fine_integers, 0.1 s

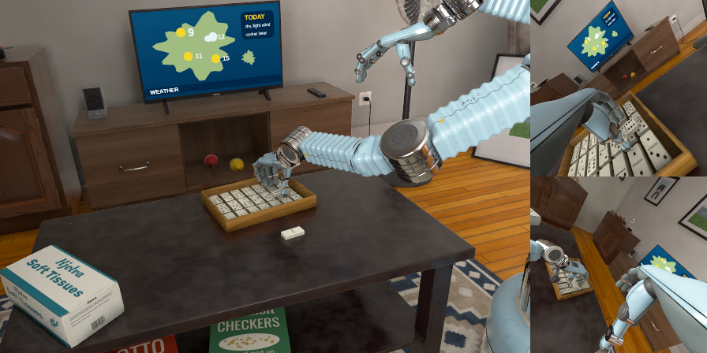R 566 -11 337, 0 0 -100, 100 0 0, 108, tips 16 23 126, 25 155 127, 7 155 127, -11 156 122, -28 156 103. L 809 136 43, 2 -1 -100, -82 57 -2, 51, tips 16 -56 129, 24 -124 127, 6 -123 127, -11 -119 123, -28 -123 106. Camera 218 1081 581, 51 -76 -41, -84 -54 -5
56644,-1094,33721,-22201,-22211,13,10800,1608,2282,12634,2492,15526,12730,655,15508,12731,-1141,15581,12247,-2804,15589,10297,80869,13614,4333,-14510,27706,-237,5117,1638,-5562,12922,2441,-12394,12727,649,-12263,12715,-1141,-11926,12308,-2809,-12260,10646

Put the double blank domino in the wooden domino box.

56643,-1086,33732,-22204,-22218,7,10800,1608,2282,12635,2493,15526,12730,655,15507,12731,-1141,15580,12247,-2805,15589,10297,79629,15075,6610,-14508,27718,-220,5027,1663,-5522,12791,2456,-12200,12804,647,-12328,12750,-1138,-12316,12283,-2798,-12514,10607
